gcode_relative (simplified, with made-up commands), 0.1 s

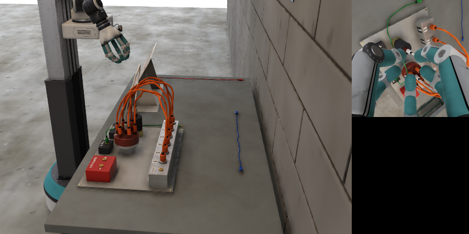R 369 -469 330, 48 -9 -87, 22 -95 22, 30, tips 0 -23 146, 22 -7 147, 13 19 147, -13 18 146, -22 -7 146. Base. Camera 770 -2127 832, -9 90 -42, 100 10 0

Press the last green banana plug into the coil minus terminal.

G91 G1 X9.1 Y0.8 Z-8.1 A1.3 B0.4 C-3.8 S30.1
